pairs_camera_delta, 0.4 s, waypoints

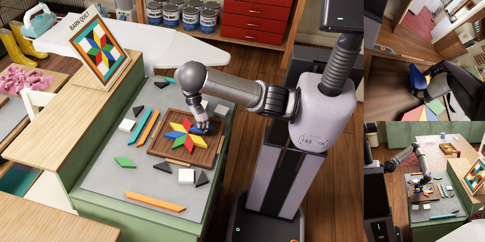R 83 29 1270, 0 70 72, 46 63 -62, 22, tips 13 13 104, 13 59 105, 6 38 53, -8 36 47. Base. Camera 1846, 0 -70 -71

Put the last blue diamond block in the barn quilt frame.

position x=+0 y=+12 z=+9 rotation rx=+0.0 ry=+0.4 rz=+0.3 grip=-15 thumb thumb_x=+2 thumb_y=+17 thumb_z=-3 index index_x=+2 index_y=-15 index_z=-4 middle middle_x=+0 middle_y=+0 middle_z=+0 ring ring_x=+0 ring_y=+0 ring_z=+0 | base forward=+0 left=+0 turn_left=+0.0
